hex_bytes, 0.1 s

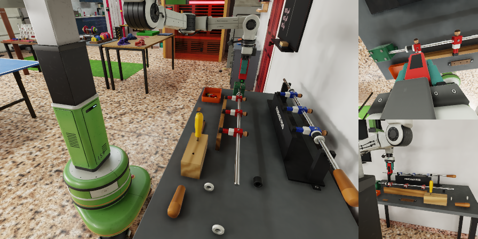R 346 297 1047, 1 100 5, -28 5 -96, 47. Base. Camera 1366, 0 50 86, 100 0 0

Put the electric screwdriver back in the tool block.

7E991E7EE8048058CA9DB7FC7FC7FA
